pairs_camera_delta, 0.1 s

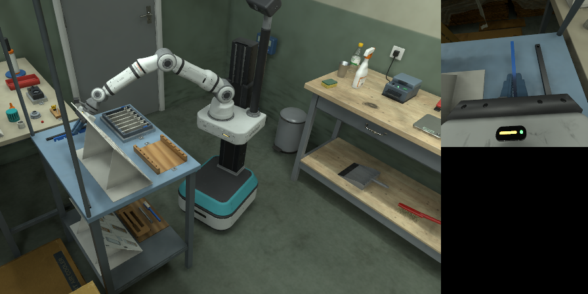R -735 -79 1702, -59 81 4, -65 -50 57, 7. Base. Camera 1071, 7 -79 -60

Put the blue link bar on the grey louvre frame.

position x=+2 y=-29 z=-13 rotation rx=-1.5 ry=+1.2 rz=+1.5 grip=-7
